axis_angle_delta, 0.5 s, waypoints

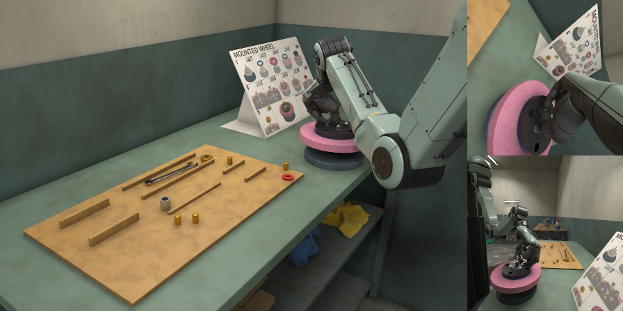R 633 -282 104, -15 -46 -87, 98 -16 -9, 0, tips 20 41 130, 25 67 131, 8 53 78, -13 51 70. Base. Camera -116 556 493, 75 -52 -41, -56 -83 0

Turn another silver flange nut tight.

position: 0.0 0.0 -0.2; rotation: 0.00 0.00 1.00 11.4; gripper: 0.1; thumb: 0.0 -0.1 0.0; index: 0.0 0.0 0.0; middle: 0.0 0.0 0.0; ring: 0.0 -0.1 0.1
base: 0.0 0.0 0.0
